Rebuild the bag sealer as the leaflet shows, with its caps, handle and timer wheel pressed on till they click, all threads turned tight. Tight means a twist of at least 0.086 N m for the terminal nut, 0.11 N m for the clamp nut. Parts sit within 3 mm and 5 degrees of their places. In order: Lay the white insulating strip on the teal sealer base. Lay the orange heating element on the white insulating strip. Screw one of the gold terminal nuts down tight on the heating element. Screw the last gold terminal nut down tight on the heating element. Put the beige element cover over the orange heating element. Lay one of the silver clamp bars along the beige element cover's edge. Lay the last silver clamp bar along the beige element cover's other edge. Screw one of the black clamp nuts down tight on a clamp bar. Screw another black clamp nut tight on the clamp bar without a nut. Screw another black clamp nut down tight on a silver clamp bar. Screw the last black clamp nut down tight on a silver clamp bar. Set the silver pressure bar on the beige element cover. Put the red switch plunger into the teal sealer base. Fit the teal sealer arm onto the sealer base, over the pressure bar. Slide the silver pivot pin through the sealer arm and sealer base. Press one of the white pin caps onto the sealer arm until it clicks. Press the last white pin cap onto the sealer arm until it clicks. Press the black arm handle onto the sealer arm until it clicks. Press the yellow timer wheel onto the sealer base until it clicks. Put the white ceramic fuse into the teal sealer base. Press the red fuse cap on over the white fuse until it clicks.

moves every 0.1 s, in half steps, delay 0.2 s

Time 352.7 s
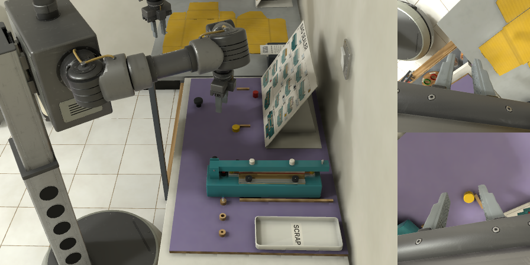C540 R503764599495600502540500592048e512670539 L445746697500600500582500558028e395641708

R432526601501542502500
R438522593501538502500
R454516569503528500500
R471510543503518500500
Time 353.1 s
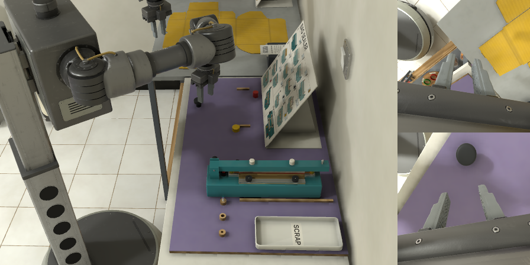C540 R489769620495600504566500575048e503678559 L445746697500600500582500558028e395641708

R489504520502510499500
hold
R500500500500500500500
hold
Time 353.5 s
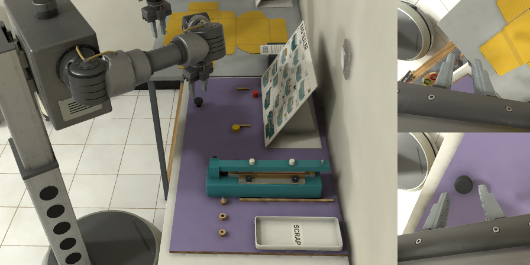C540 R484771629496600505575500566048e497681569 L445746697500600500582500558028e395641708

hold
R499516498
R499532498
R497544500
R500544503
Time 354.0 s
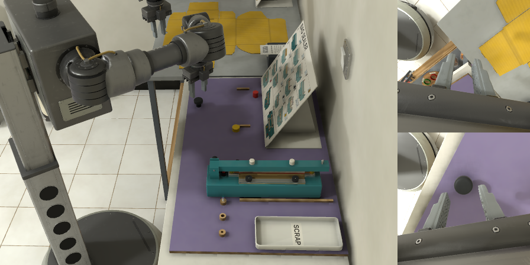C540 R484772629496600505575500567048e497682569 L445746697500600500582500558028e395641708

R498538501
R500524500
R499512498
hold
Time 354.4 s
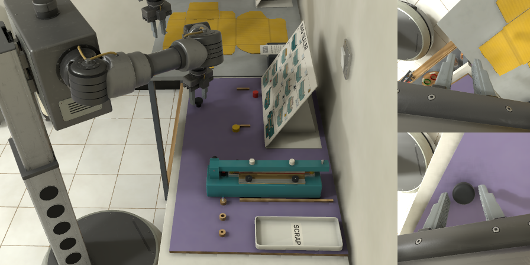C540 R484781629495600505574500567048e495688570 L445746697500600500582500558028e395641708

hold
R500500500500500500460
R500500500500500500460
R500500500500500500460
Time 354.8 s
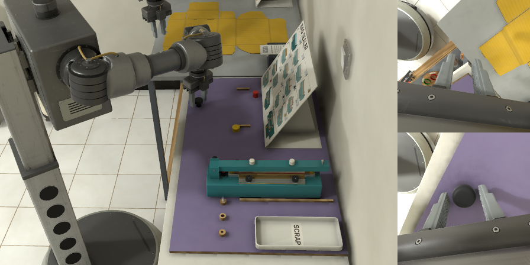C540 R483783629496600505574500567048e495689570 L445746697500600500582500558028e395641708

R502500499500500500490
R502500499500500500490
R500500500500500500490
hold
hold
